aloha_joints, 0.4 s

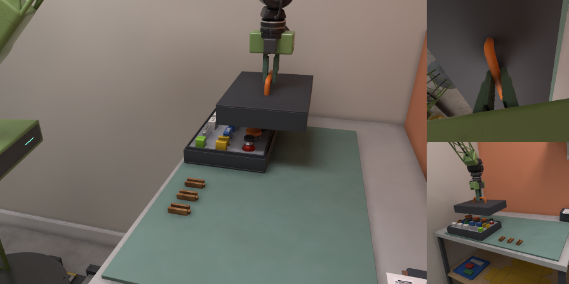R joints -7 38 86 0 56 -71, 924 113 1022, 0 0 -100, 98 -21 0, 13. Torso joints 586. Base. Camera 834 -883 1332, -6 90 -44, 100 6 -1
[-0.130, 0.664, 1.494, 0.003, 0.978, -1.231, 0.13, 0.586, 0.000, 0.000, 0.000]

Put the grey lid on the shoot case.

[-0.165, 0.596, 1.719, 0.004, 0.829, -1.197, 0.00, 0.586, 0.000, 0.000, 0.000]
